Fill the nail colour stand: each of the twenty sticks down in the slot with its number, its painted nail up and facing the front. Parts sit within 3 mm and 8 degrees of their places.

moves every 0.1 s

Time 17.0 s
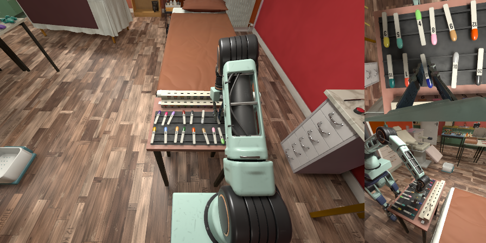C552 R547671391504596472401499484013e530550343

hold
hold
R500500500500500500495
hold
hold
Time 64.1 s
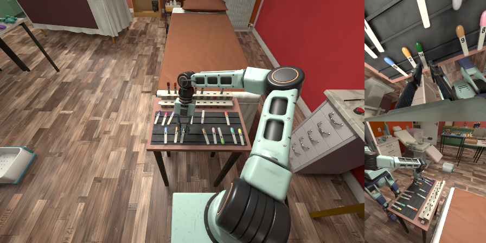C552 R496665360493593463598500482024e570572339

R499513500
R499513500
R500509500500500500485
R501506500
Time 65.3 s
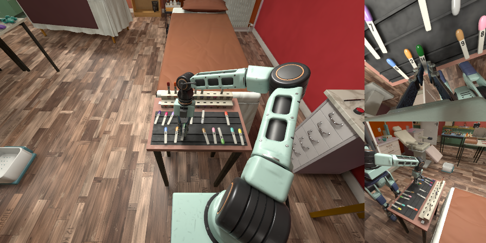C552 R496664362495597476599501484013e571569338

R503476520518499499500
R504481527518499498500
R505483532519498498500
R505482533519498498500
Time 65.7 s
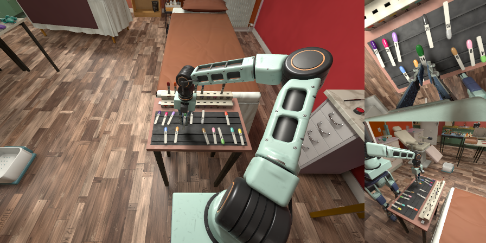C552 R498656374498600504599502486013e572556333

R505481532519499498500e501480490
R505482531519499499500
R505483532520498499500
R505485531519498498500
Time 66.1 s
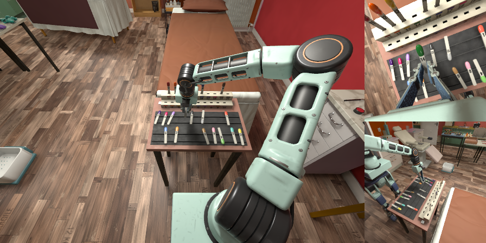C552 R501648388500595532599503489013e572547329

R505488530519499498500e498490495
R505491532520499498500e499495498
R505494530519498498500e499500501
R505496532519498498500e500506504
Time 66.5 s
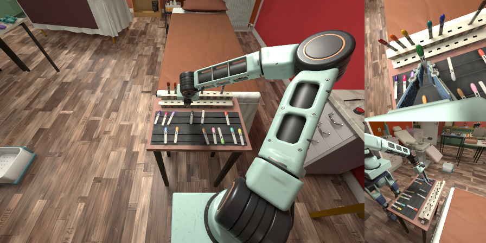C552 R503644401502582557600503493013e571545328

R505498534519499498500
R505499538520499499500
R505500541520498499500
R505502542520498498500
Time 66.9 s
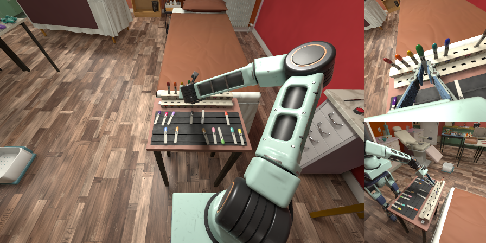C552 R505644418502563578600502495013e571552332

R504504536520499498500
R503506527519499498500
R501508514516499499500
R501508504512499499500
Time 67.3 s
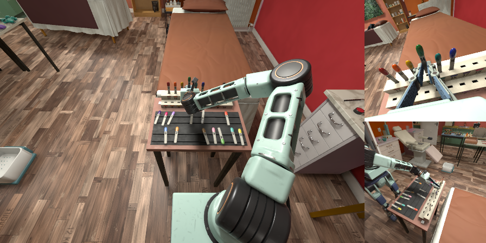C552 R506647427502541591600500497013e572566337

R500507501
R500506500
R500504500
hold
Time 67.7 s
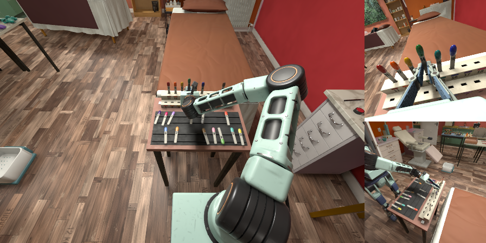C552 R506649427502538592600500498013e572570338

hold
hold
R500503500501500500500
R500506500
R500508500501500500500
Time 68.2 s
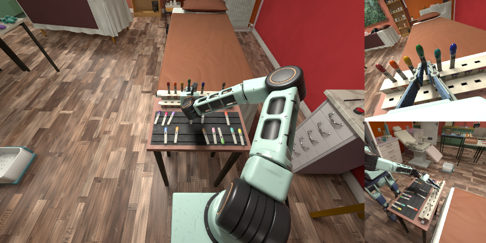C552 R506650427502537593600500498013e571572338

R501508499
R500509499
R500510500
R500509500
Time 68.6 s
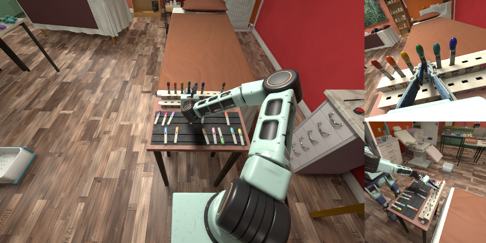C552 R506654427502537593600500498013e571575339

R500505500
R500502500
hold
hold
R501501500500500500514
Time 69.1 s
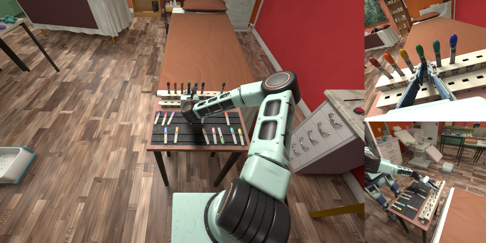C552 R506655427502537593600500498013e571576340

hold
hold
hold
hold
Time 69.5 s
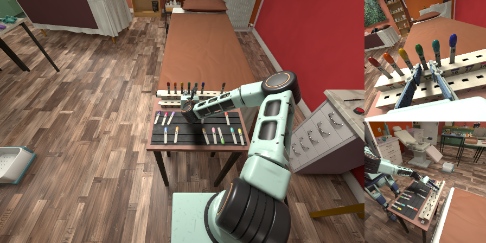C552 R507656427502537593600500498027e571576339

hold
R500499498
R500497494499500500500
R499495488495500500500
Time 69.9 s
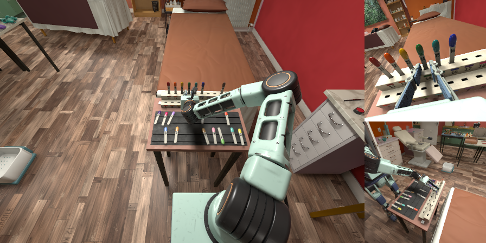C552 R507655426502537593600500498027e571576339

R497493482489501501500
R492494480484502502500
R487497481482502502500
R481500483481501502500
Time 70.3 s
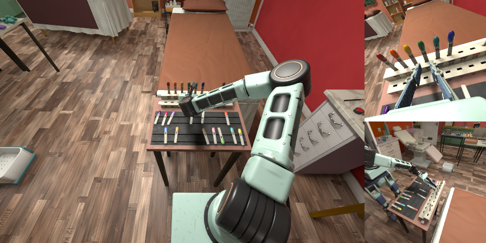C552 R503653418503556583600502495027e571564337

R477503484481501501500e485483502
R475503485481502501500
R475504485481502502500
R475504485481502502500
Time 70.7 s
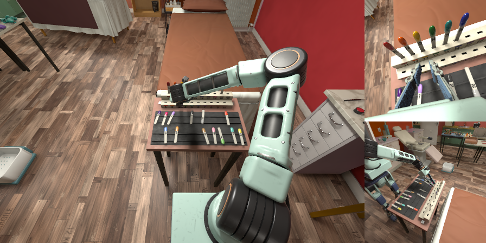C552 R493654411503577564600503493027e563558339

R476504485481502502500
R475504485481502502500
R476505485482502502500e484510509
R475504485481502502500e485516510
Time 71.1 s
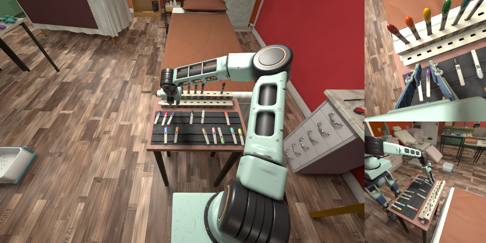C552 R482655405501591541599503489027e555559342

R476505485481502502500
R475505485482502502500
R475505485482502502500
R475506485482502502500
